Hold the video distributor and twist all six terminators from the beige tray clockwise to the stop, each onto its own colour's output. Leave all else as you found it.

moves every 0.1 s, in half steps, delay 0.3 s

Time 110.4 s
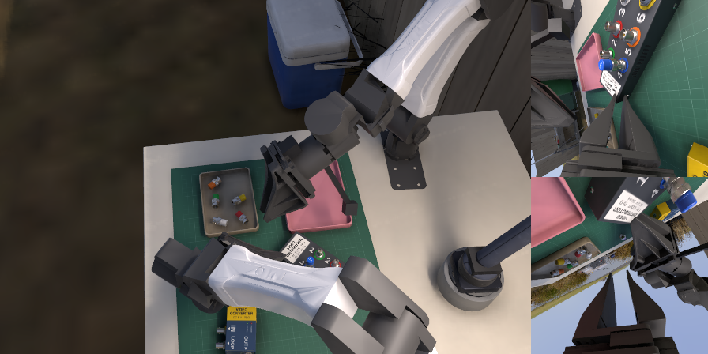C556 R497703372421547461532478408023 L511717357534564569467577445013

R448530567554468443500
R466532554543472434500
R481530540530478432500
R495526525521484440500
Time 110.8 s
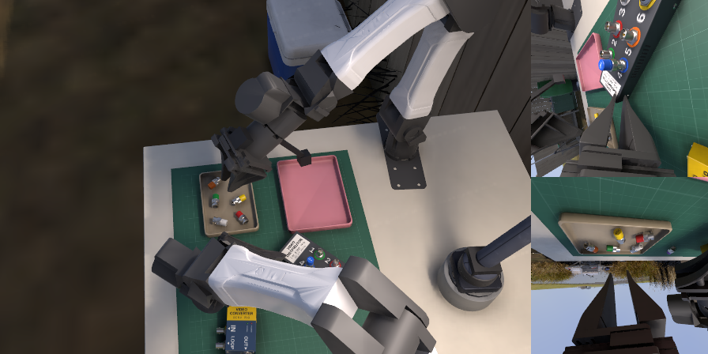C556 R482708389439574472552512416023 L511717357534564569467577445013

R501520514511490458500
R505516507506494473500
R501508503
hold
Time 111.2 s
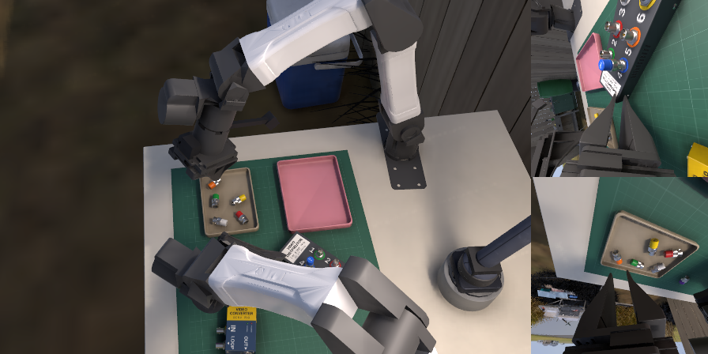C556 R478713396478596483567502426023 L511717357534564569467577445013

hold
hold
R500510500498496499500
R500520500498494499500
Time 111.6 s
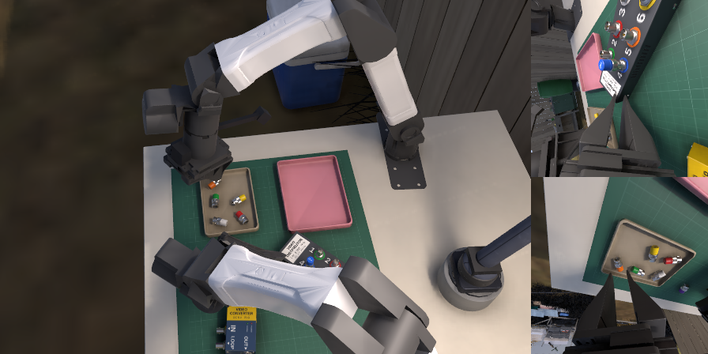C556 R479714396485598484568499427023 L511717357534564569467577445014

R502530501
R502536501501496498500
R502534501
R501526503
hold
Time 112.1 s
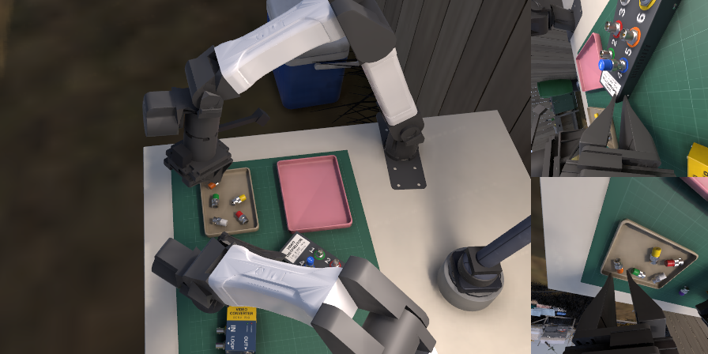C556 R479717396486598483570498429023 L511717357534564569467577445013

hold
hold
R502506501501500498488
hold
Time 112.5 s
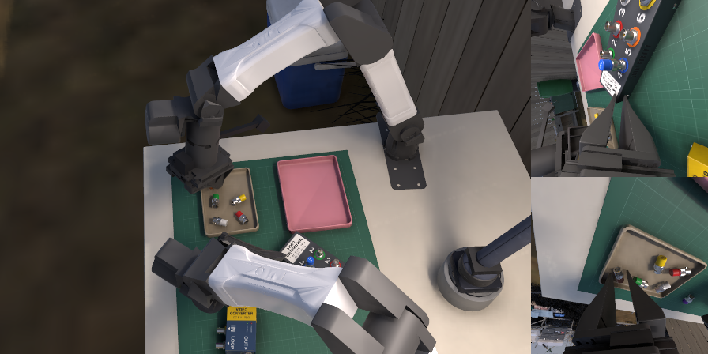C556 R479721396486598484571498429023 L511717357534564569467577445013

hold
R499506502498500499497
hold
R500506500500500500497
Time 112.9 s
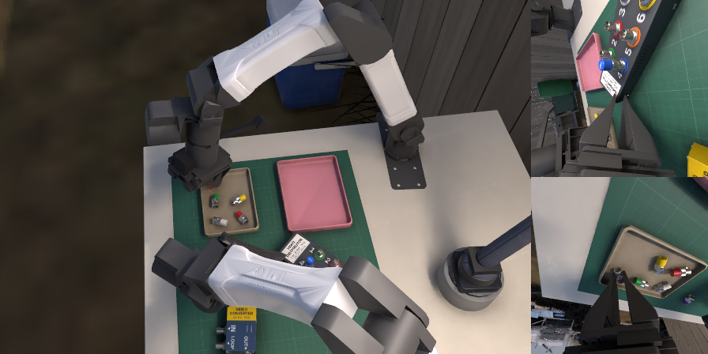C556 R479721396486598484571498429013 L511717357534564569467577445013

R502506501501500498497
R501506503501500498497
R502506501501500498497
R501506503501500498497
R501506503501500498497
R501506503501500498497
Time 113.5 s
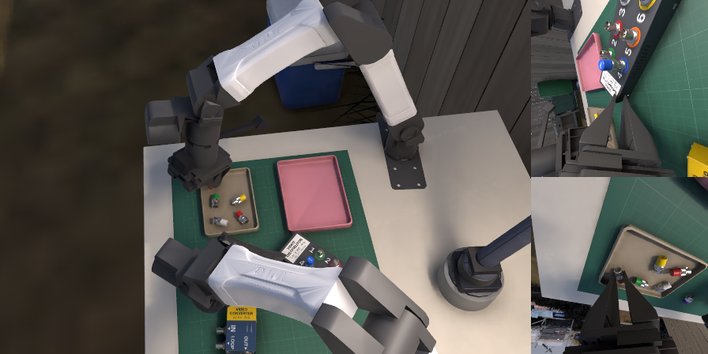C556 R479721396486598484571498429013 L511717357534564569467577445013

R502506501501500498497
R501506503501500498497
R503506499501500498497
R501506503501500498497
R501506503501500498506
hold
R501502503501488498500
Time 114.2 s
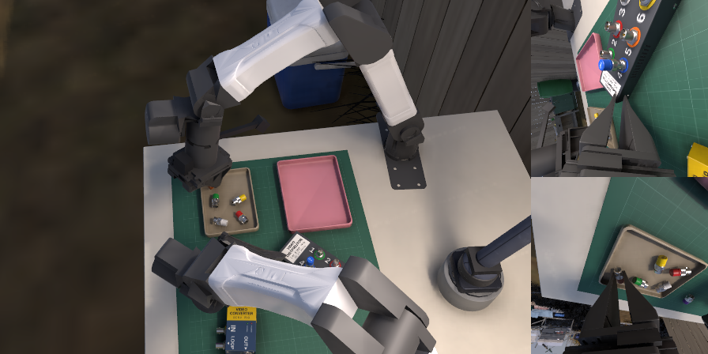C556 R479721396486598483571498429013 L511717357534564569467577445013

R501496503500470500500
R502494501500446500500
R501494498500428500500
R497494501499420502500
R496498500497418501500
R498500499497414501500
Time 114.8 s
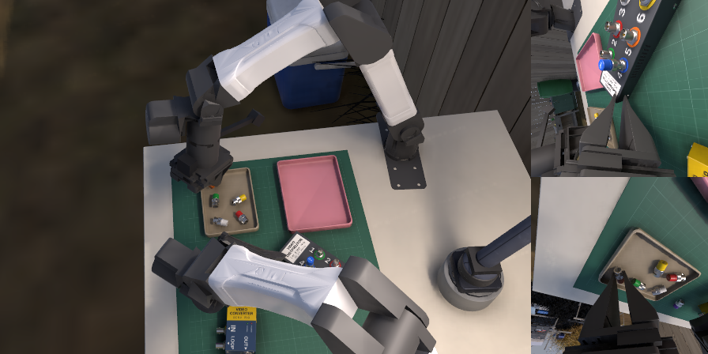C556 R479721396490598481583498444013 L511717357534564569467577445013

R500502496497414501500
R500506496499420502500
R499510495499426502500
R498510499497442501500
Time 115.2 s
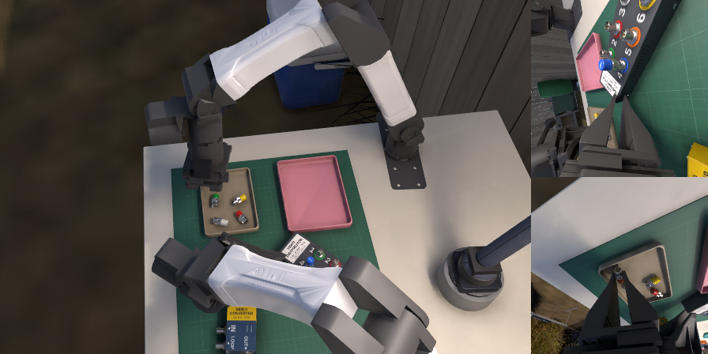C556 R479720397501597478600499498013 L511717357534564569467577445013

R499508497498460499500
R499506497500478500500
hold
R501506498
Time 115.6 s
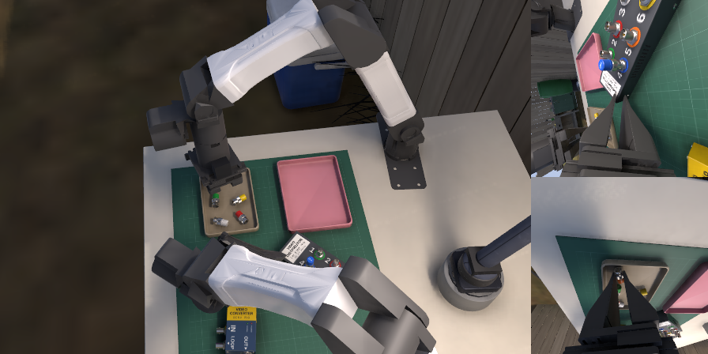C556 R479721397510597479589500546013 L511717357534564569467577445013

hold
hold
hold
hold
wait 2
